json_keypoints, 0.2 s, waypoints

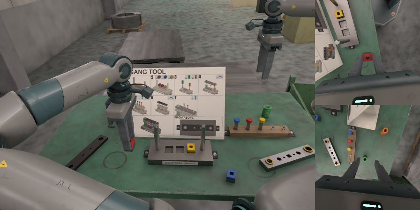R 616 -267 1089, 0 -1 -100, 94 -34 0, 58. L 465 326 1016, 0 0 -100, -91 41 0, 36. Base. Camera -66 335 1485, 82 -18 -54, -25 -97 -7
{"right": {"points": [616.8, -265.9, 1208.7, 579.8, -253.5, 1088.7, 653.0, -279.9, 1088.7]}, "left": {"points": [465.2, 326.1, 1135.7, 439.3, 337.9, 1015.8, 490.1, 315.1, 1015.6]}, "base": [0.0, 0.0, 0.000]}

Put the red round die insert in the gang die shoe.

{"right": {"points": [617.0, -266.5, 1208.2, 580.1, -254.1, 1088.2, 653.2, -280.4, 1088.1]}, "left": {"points": [480.5, 275.7, 1175.0, 471.0, 280.5, 1055.1, 489.5, 272.8, 1055.0]}, "base": [-0.2, 0.0, 0.000]}
